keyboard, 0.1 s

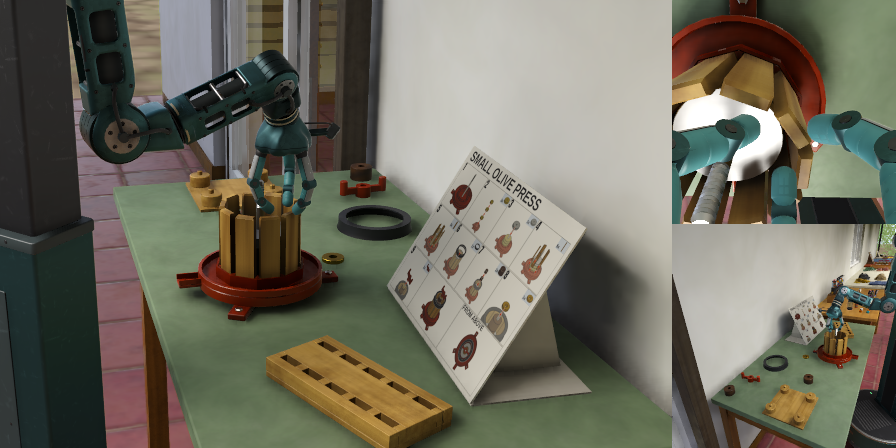R -74 547 1571, 3 100 -5, -14 -4 -99, 38, tips 0 -27 153, 23 14 153, -24 14 153. Base. Camera 723, 1 35 94, 100 -3 0

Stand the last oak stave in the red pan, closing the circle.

> z83 thumb 0 -29 -4 index 27 15 -5 middle -26 15 -5
